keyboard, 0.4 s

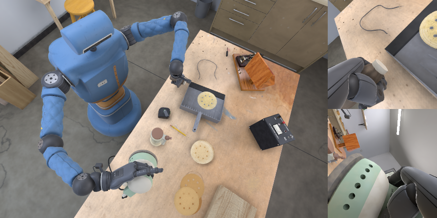R -13 693 16, 79 57 -22, 59 -61 53, 70, tips 15 -19 119, 26 75 128, 6 60 124, -21 133 108. L 141 883 537, -18 94 -29, -47 -34 -81, 0, tips 29 -69 93, 26 -69 122, 6 -30 76, -12 -32 88. Camera 919, 7 91 40, 100 -7 0

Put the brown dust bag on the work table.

R> d1 f41 s14 k17 e2 j1 x15 L> f5
